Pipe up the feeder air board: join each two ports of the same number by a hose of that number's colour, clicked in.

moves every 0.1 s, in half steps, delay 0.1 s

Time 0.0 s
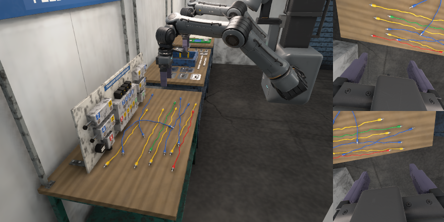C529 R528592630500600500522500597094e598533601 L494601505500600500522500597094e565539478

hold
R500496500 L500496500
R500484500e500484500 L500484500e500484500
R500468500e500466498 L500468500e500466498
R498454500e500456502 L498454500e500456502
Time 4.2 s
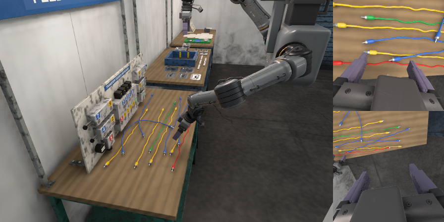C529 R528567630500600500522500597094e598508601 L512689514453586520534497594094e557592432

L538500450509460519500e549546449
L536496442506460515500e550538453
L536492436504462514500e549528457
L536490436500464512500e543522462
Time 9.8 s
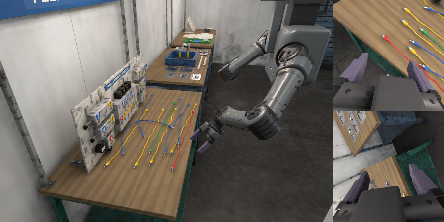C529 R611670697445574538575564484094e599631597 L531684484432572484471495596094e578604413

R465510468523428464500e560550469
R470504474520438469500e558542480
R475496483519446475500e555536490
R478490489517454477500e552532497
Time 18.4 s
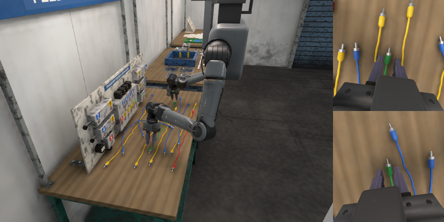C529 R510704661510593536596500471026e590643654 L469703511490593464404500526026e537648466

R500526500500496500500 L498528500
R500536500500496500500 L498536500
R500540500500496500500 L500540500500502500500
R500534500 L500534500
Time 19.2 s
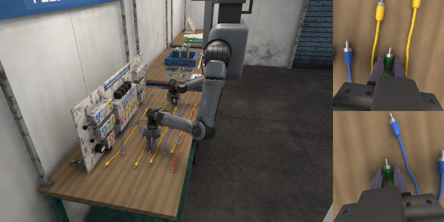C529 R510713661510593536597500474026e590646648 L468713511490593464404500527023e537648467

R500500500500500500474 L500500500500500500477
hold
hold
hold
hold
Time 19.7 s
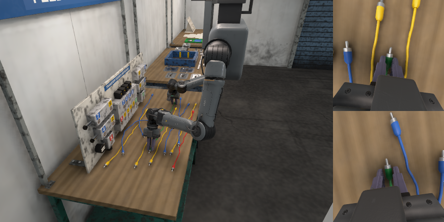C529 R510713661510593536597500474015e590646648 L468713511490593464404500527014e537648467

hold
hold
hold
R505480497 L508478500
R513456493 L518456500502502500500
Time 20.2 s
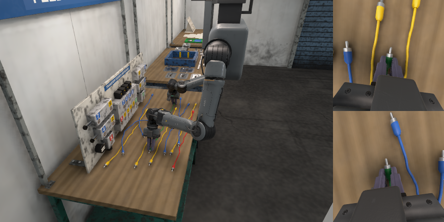C529 R511710660509593536597500474014e590645649 L469710511489593464404500527014e537648467

R523436491504500499500 L533438501502508500500e527494473
R532428487 L545430500500516502500e531490464
R534434486505500497500 L545434500502526502500e531486456
R533446484505500497500 L543448500502534502500e529484457
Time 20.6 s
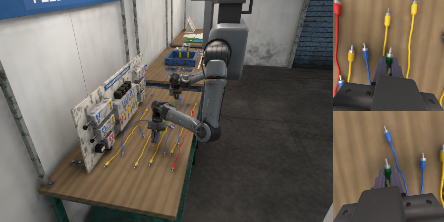C529 R516697658510592539597500475014e593637662 L477697511484593467408498539014e543646459

R528454488506500499500 L540456503502536502500e528482459
R528460489504500499500 L536462506502536502500
R526462490505498497500 L534462507504536501500
R524460490505496497500 L535462509504536501500
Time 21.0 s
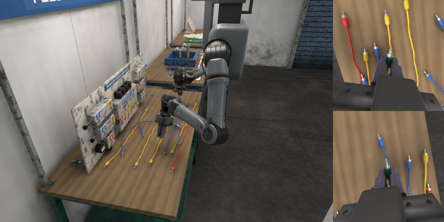C529 R523687655511589544597500476014e594630671 L487687513474594477425495565014e549642450

R521458491506492499500 L532460513505536503500
R517458494506488499500 L525458519505536503500
R508454498504482499500 L517454523502536502500
R500452500504478499500 L512452528502536502500
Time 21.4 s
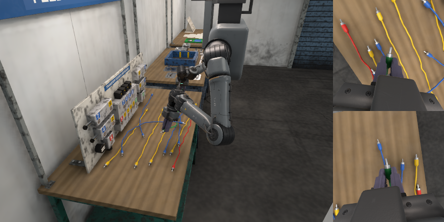C529 R526677654506588548599500487014e594623678 L492677517467594488445492583014e553639445

R494450501506476499500 L506450538505536503500
R486450503506474499500 L502452545505536503500
R479450505504472499500 L494452555505536503500
R472454504502470502500 L488454566502536502500
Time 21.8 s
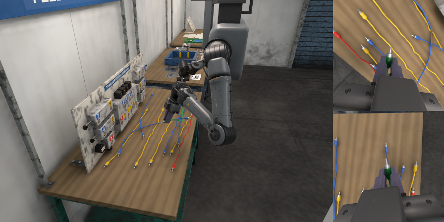C529 R523667654498586551600500505014e593618682 L492668526463593499468488594014e554642451

R467460501502470502500 L489460580502536502500
R463466500502470502500 L488466591504536501500
R462474496502472500500 L488474599505534503500
R462480496502472500500 L491480607505532503500
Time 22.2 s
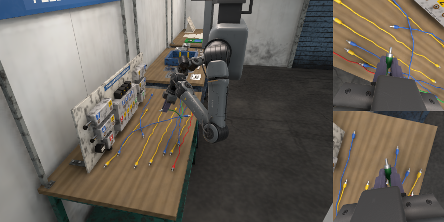C529 R516660654486585551596500527014e591617683 L490660545463592511494485599014e549650469

R461486492500472502500 L491486607502530502500
R463492492500474502500 L491492607502526502500
R461498492500474500500 L492496610504524501500
R457500493500474498500 L490498611506520501500
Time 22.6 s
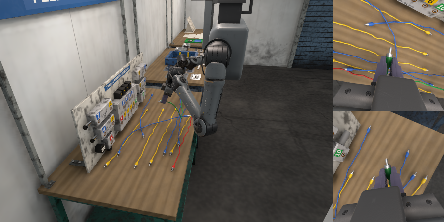C529 R507658652476585547589500546014e590620681 L487658569465592520514484598014e540653487

R455502492498472498500e493528479 L485502606504514501500
R453506490498468498500e497536470 L481506605504510501500
R450512495498466498500e504552452 L474510594502506500500
R447518493496464499500e504568429 L469514581
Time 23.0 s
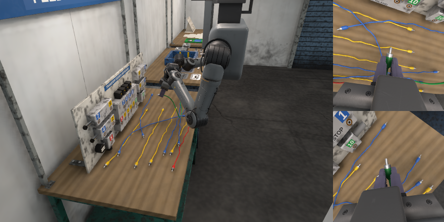C529 R497659651467586539576500566014e589629673 L483659592467591524522483596014e532651504

R446524496495462497500 L464520566
R445530500497464497500 L459526554
R445540502499464496500 L454534543
R444548505499464496500 L453538535
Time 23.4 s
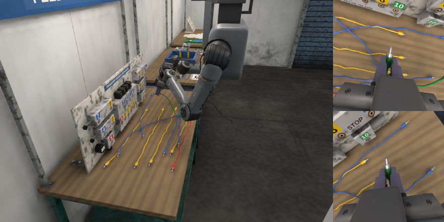C529 R483667650460588524552500586014e588647647 L473666604467591523522484596014e525647513

R443558509499464494500 L452542542
R443566511498464492500 L445554531
R438576506498468492500 L437560518
R436580506498474492500 L436564517
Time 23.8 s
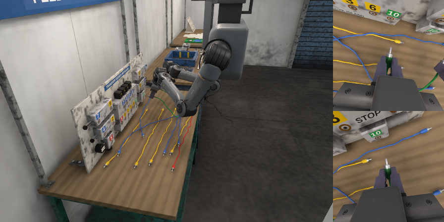C529 R470683652460591512529500596014e573654613 L461678611467591524523483596014e520644518

R439576512499482494500 L438562518
R443568511499490494500 L443558513
R455552508 L452546507
R467534509502498498500 L464532504
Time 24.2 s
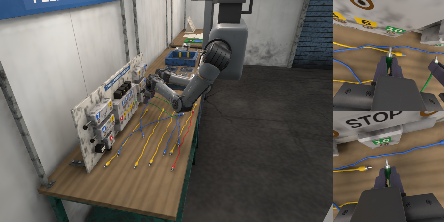C529 R460696654463593508523500597014e559651607 L451688614467591524523483596014e515640523

R483516506 L482518502
R495504503500500500500
hold
R500500500
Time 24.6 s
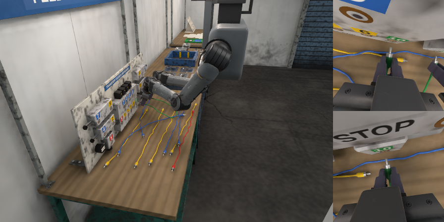C529 R458698655463593508522500597014e557651608 L449690615467591524522482596014e513639524

hold
R494498501 L496500501
R488498503 L488500503
R482498504 L484500504
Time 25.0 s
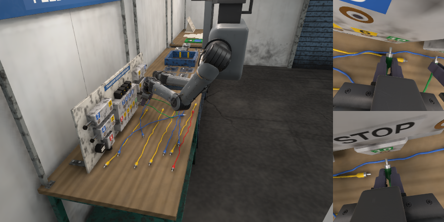C529 R456698655463593508522500597014e556650608 L447690615467591524522482596014e513639524

R484500504 L484500504
R486500503 L486500503
R488500503 L486500503
R482496504 L482498504
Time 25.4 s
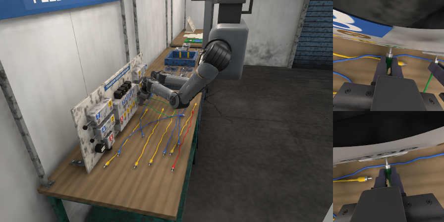C529 R453698656464593509523500597014e553650609 L444690616467591524522483596014e511637526

R476494503500500502500 L476494503500498502500
R470492505501500504500 L468492503503498503500
R464488504501498506500 L462490505503498505500
R460486505504498507500 L458488503
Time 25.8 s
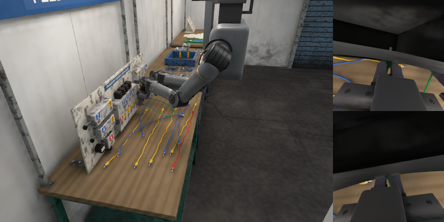C529 R452698656464593508523500597014e550649611 L443690616467591525522482596014e510635528

R450482507504498509500 L450484505504496507500
R448480506 L446484504
hold
hold
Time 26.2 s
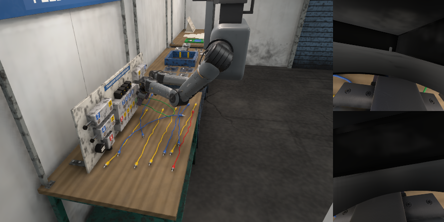C529 R451698656464593509523500597014e548648612 L442690616468591525522482596014e509634529

hold
hold
hold
R468486503502498508500 L466488502502496508500
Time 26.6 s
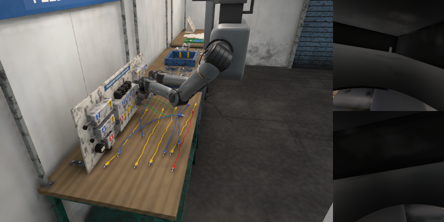C529 R450698656464593509523500597014e548648612 L442690616468591525522482596014e508634529

R478490501501498506500 L476490501501498506500e494500491
R488494501501500504500 L488494501499498504500
R498498498498500502500 L498498500498500502500
R502500498 L502500500
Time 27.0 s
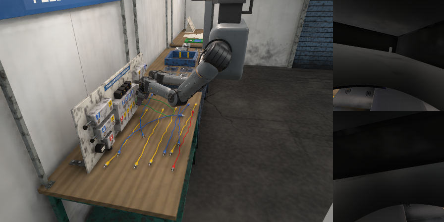C529 R450698657463593508523500597014e550649611 L442690616467591524522482596014e509634528

R503500497500500500512 L504500499500500502512
R502500498
L502500500
hold
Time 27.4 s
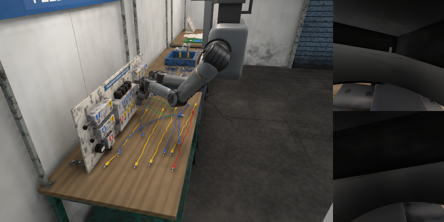C529 R450698656463593509523500597014e550649611 L442690616467591524522482596015e509635527

hold
hold
R498500500
hold
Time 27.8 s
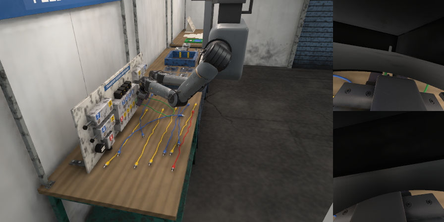C529 R451698656464593509523500597026e550649610 L442690616467591525522482596026e509635527

hold
hold
R510492498 L511480493
R520484496 L523462485
R531480493500500498500 L534456460
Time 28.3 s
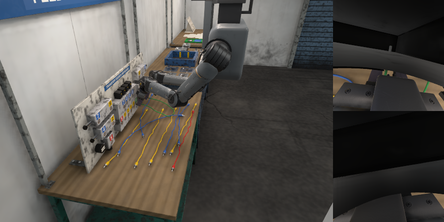C529 R453696656464593509523500597026e552650610 L444686615467591525523482596026e511637525

R537476492499500494500 L535462437498498500500
R541474489498504492500 L528478414498494498500
R543472490498506492500 L519496401500486498500
R547476489498510492500 L511508395498478498500
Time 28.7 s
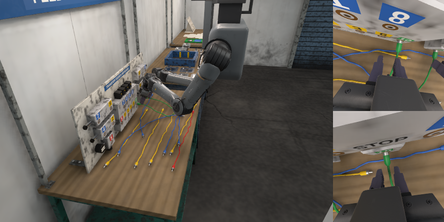C529 R461690654468594509525500597026e560652614 L450681598466591523517482597026e519646512

R546480487498516492500 L505512396495472497500
R543484490498520492500 L501512405495466497500
R539488491498520492500 L499512414496464499500
R537490490497520495500 L498512416495464497500
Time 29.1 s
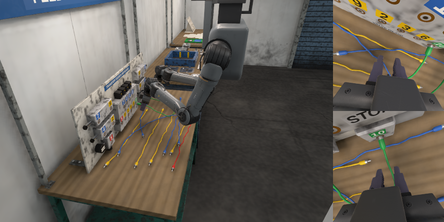C529 R470687652474596511536499593026e568652624 L451683579464592513497485599026e523649498

R539492489497520497500 L498510416495464497500
R539492489499518496500 L500510418495464497500
R539494489499518496500 L500510418495464497500
R535494490500520500500 L498508418498464498500
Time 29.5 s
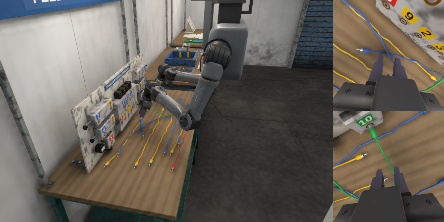C529 R479685649479597514550499587026e575652632 L451685560464593500470488595026e524649488

R537496490500520500500 L498508418498464498500
R538496487500520502500 L498510418495464497500
R536496488503520503500 L498510418495464497500
R534498488503520505500e526480553 L500510418495464497500
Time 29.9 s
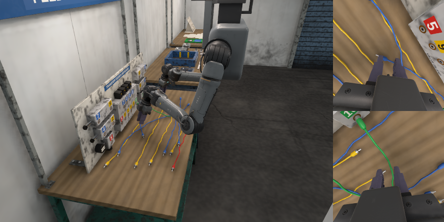C529 R488683646480596518564499577026e583649641 L450687540468594487442491581026e526649479

R534498486505520505500e523476558 L500510418495464497500
R534498486505520505500e520472561 L498508420495464497500
R534498486506520507500 L500508420495464497500
R533498484506520507500 L500510420496464499500e513498477
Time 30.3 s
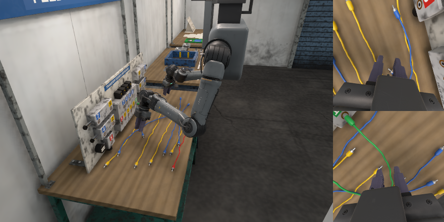C529 R495683643479594526575499566026e587643655 L450689522475594476422495562026e527648472

R533498482508518506500 L500510418496464499500e514498478
R533500482508518506500 L500512420497464497500e512496479
R533502482508520506500 L500512418497464497500e510494479
R538506479508520506500 L500514410495466497500e516496478
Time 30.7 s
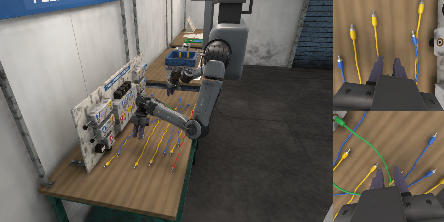C529 R502683640478592533583499556026e584632671 L450691507483594469409498542026e530647467

R542508478508518506500 L500520402496470499500
R541514482505512505500 L502528407498478498500
R537518483502508502500 L502536418498486498500
R526520488502504500500 L502538444
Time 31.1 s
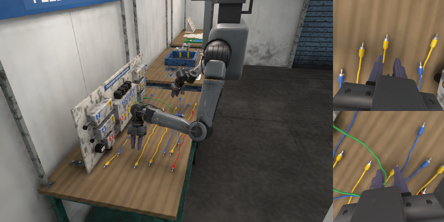C529 R510686636478589541588500547026e579623679 L450697486492593464403500523026e535647464

R513520493 L500536471
L500524490
hold
hold
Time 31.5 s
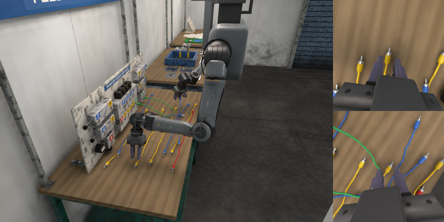C529 R513689635479588542589499546026e578623679 L451703480492593464402500521026e537647464

hold
L498512502500500500497
L498528502500502500497
L498538502500504500500
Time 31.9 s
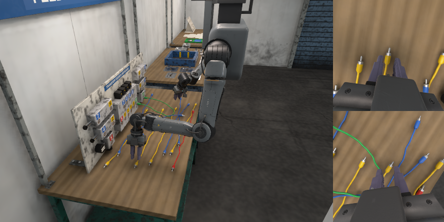C529 R513689635479588542589500546026e578623679 L450705480492593463402500521026e537647465

L498538500
R500502500 L498532500
L500522500
R500500500 L502512500
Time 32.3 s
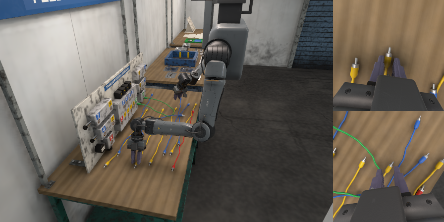C529 R513689635479588542589500546026e578623679 L450712480492593463403500523023e537648466

hold
hold
L500500500500500500477
hold
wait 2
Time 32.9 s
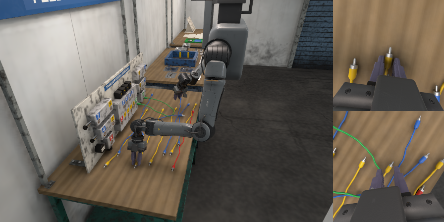C529 R513689635479588542589500546026e578623679 L450713480492593464403500523020e537648467

hold
hold
hold
hold
R490500484500502500500 L500488490
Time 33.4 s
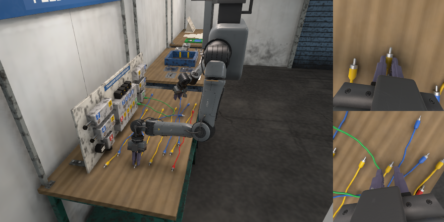C529 R513689635479588542589500546026e578623679 L450713480492593464403500523014e537648467

R478502466500504500500 L499478478
R464502449498508500500 L495472460
R457504438498512500500 L494474448
R455504430496520501500 L495476440500502500500
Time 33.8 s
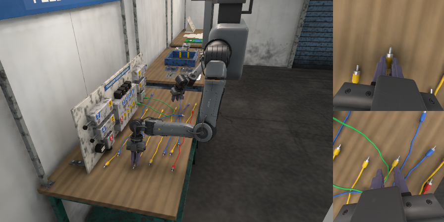C529 R505689623482589542592500539026e569630672 L449708471492593464403500523014e539648464

R453504427496526499500 L493478434
R452504425496528499500 L491482432498502500500
R452506425496530499500 L491486432
R452506425496530499500 L490488430
